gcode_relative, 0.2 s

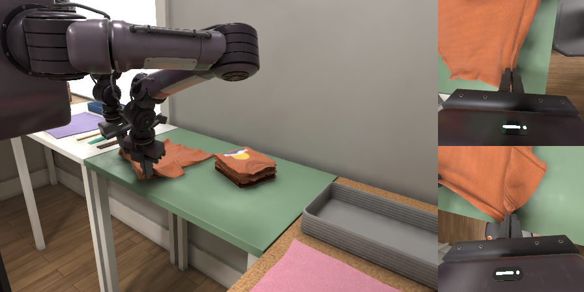R 348 -72 44, 22 22 -95, 29 -95 -15, 2. L 394 94 56, 24 0 -97, -95 18 -24, 3. Base. Camera -192 -777 482, 72 58 -38, 63 -78 2

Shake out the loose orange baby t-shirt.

T1 G91 G1 X0.9 Y-0.2 Z0.3 A0.2 B0.0 C-0.1 S42.2
T2 G91 G1 X1.4 Y-0.4 Z0.2 A-0.1 B0.1 C-0.1 S43.1
